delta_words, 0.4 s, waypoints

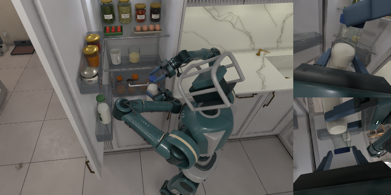R 42 708 835, -82 50 -28, 32 -1 -95, 62. L 39 804 831, -57 17 80, 81 0 58, 64. Camera 1145, 0 72 69, 100 0 0

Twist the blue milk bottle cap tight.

R left 2 down 2 near 1 tipaway 3 tipright 8 L up 2 near 1 tipaway 0 close 10
